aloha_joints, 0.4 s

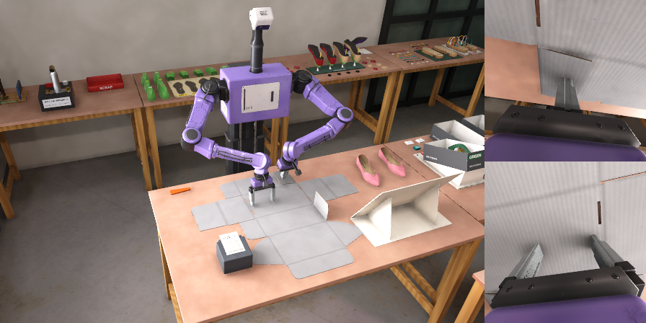R joints 62 36 88 101 29 87 42, 467 -97 17, 17 1 -98, 6 -100 0, 94. L joints 61 35 85 110 49 99 48, 313 74 26, -32 -2 -95, 5 -100 0, 0. Torso joints 790. Base. Camera 1867 -648 1255, -79 25 -56, 30 95 1
[1.072, 0.616, 1.490, 1.912, 0.854, 1.724, 0.836, 0.00, 1.082, 0.623, 1.544, 1.768, 0.502, 1.527, 0.736, 1.00, 0.790, 0.000, 0.000, 0.000]

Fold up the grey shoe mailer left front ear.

[1.140, 0.584, 1.499, 1.862, 0.890, 1.760, 0.744, 0.16, 1.064, 0.609, 1.537, 1.740, 0.497, 1.508, 0.739, 1.00, 0.789, 0.000, 0.000, -0.001]
